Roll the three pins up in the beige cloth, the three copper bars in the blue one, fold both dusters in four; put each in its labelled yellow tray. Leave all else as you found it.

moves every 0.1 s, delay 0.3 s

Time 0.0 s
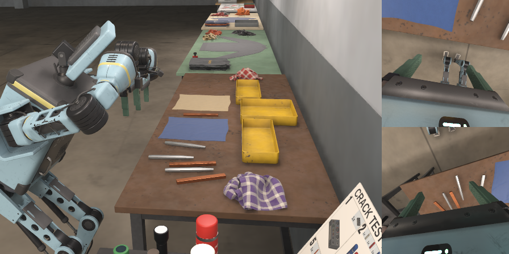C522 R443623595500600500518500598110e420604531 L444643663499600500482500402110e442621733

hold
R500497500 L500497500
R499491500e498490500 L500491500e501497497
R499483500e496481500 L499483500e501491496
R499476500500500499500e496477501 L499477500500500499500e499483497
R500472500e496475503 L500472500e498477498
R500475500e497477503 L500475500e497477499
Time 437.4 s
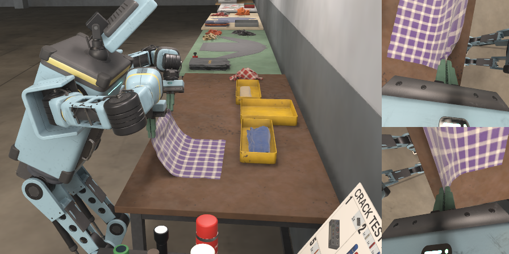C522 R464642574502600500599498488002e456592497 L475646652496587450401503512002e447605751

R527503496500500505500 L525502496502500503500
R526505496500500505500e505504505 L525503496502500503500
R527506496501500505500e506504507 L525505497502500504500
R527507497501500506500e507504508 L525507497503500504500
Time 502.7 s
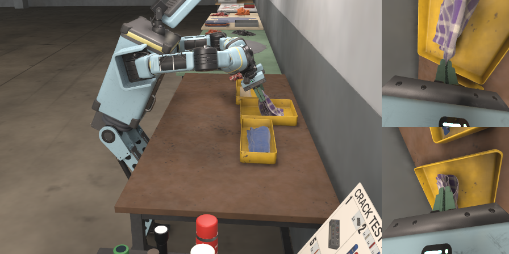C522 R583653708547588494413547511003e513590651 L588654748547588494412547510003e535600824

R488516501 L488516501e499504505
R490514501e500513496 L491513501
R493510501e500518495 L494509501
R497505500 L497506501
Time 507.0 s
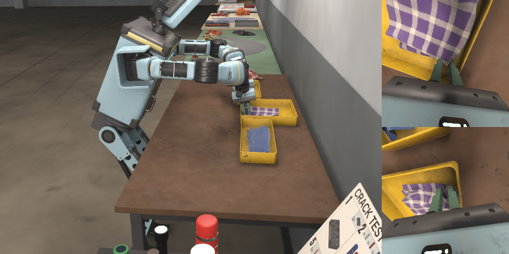C522 R567673711521598498403521509015e514602649 L570674750521598497403521509017e535610825

R500500500500500501503
hold
R500500500500500500497
hold
R500497500500500499500 L500498500
R499492500 L498493501501500500500
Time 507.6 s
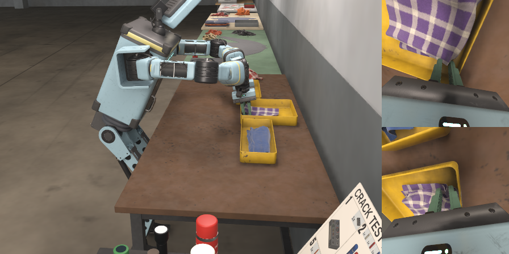C522 R567673711520598498402520509018e514602649 L570674750521598497403521509017e535610825

R496485500500500498500 L496486501501500499500e500489502
R494480500499500496500 L494480502500500497500e500485504
R494476500499500495500 L494476502500500496500
R494475499500500496503e495484494 L494475503500500496500
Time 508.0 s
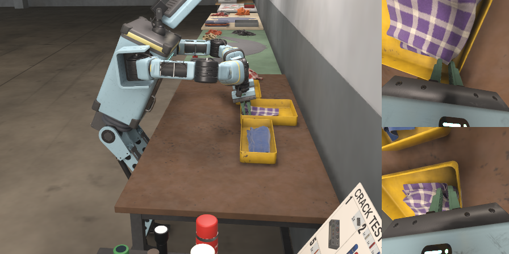C522 R566671711521598498403521509015e513601649 L570673750521598498403521509017e535609825

R496474498500500497500e494481494 L496475503499500496500
R497475498499500497500e495486495 L497475503499500497500
R498475498499500496500e495488495 L498474502500500497500
R499474497500500496500e494488494 L500474502500500497500
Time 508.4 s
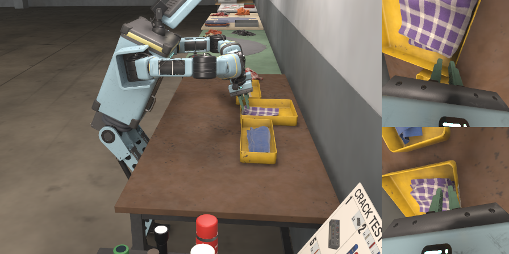C522 R564662710527596498404527509016e511595646 L568663751526596498404527509017e535603827

R500476497500500497500e495486497 L500477502500500497500
R500483499500500498500e497490499 L500483502500500497500
R500490500 L500490502
L501495501
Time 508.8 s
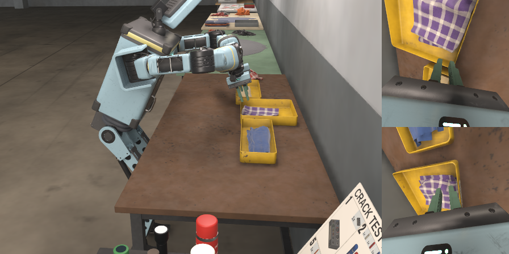C522 R563650709533594497406533509018e509589644 L567652752531595497405531509017e534597830

hold
R500500499
hold
hold
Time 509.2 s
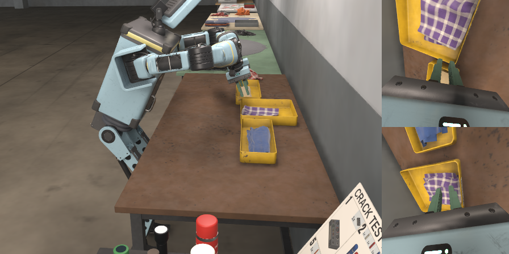C522 R563645709534594497407534509018e508586643 L567646753534594497406534509017e534594831

R499499499499496500500 L500499501499498501503
R496498498497492500500 L500498502499496501505
R493497496496488501500 L500497504498493502500
R491497495495485502503 L500497506498491502504
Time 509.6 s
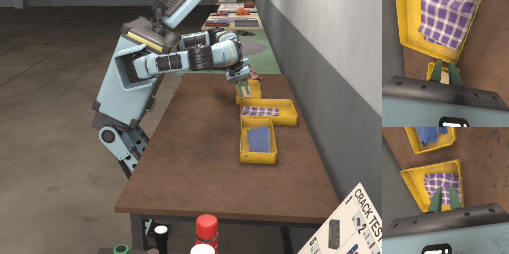C522 R563645709534594497406534508018e508586643 L567646753534594497406534509017e534594831

R491496496495483502500 L501497507498491502500
R491496496495483502500 L501496506498491502503
R491496495495483502500 L501496506497490503500
R491496495495483502500 L501496506497490503504
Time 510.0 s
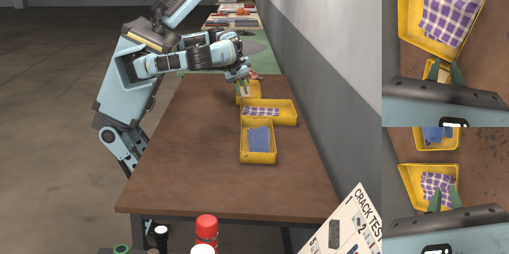C522 R560644707533594498406533488021e506586641 L567645755531595498405531498026e533594832

R490496495495483501500 L501496506498491503500
R490496495494483501504 L500496506498491502503
R491496495494483502500e495495496 L500496506498491502500
R491496495495483502500e494494495 L501496506498491503503
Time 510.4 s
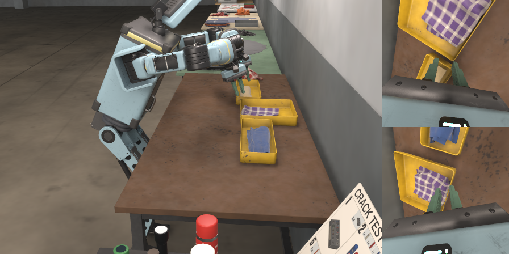C522 R556642705531595499412528461021e504585638 L567644757528596499405527483033e533594833

R491496495495483502500 L501496506497491503500
R491496495495483501500 L501496506497491502504
R490498495495483502500 L500499506498491503500
R491496495495483502504 L501496506498491503503
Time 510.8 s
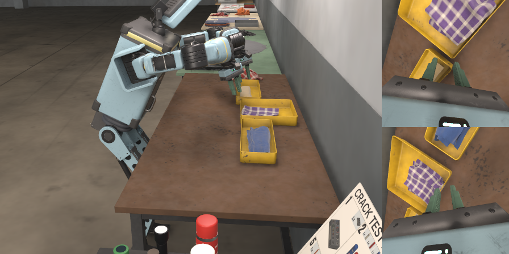C522 R552640703530595499425523438025e501583635 L568641760524597499408523469039e533594835

R491496496494483502500 L501496506498491502500
R491497495494483501503 L501497506498490502504
R491497495495483501500 L500497506498490502500
R491497495495483502500 L500497506498491503503
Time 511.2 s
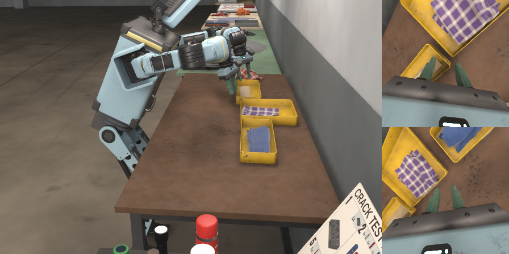C522 R548639701528596499441516421027e499582633 L568640762521598499411518457046e532594836

R491497495496483501500 L501497507498490503500
R491498496498483500504e490498491 L501498508498489502503
R492498496499482499500 L501497507499488502500e498495504
R492497496499482499500 L501497507499488503503
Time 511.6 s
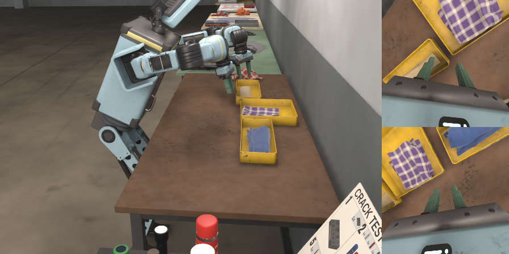C522 R544637699526596498466507406030e497582631 L568639765517598498419513443053e531594838

R491497496499482499500 L501496507499488502500
R491499497499482499504 L500499508500488503504
R492499497499482499500 L501498508500488503500
R492498496499483499500 L501498507499489502503
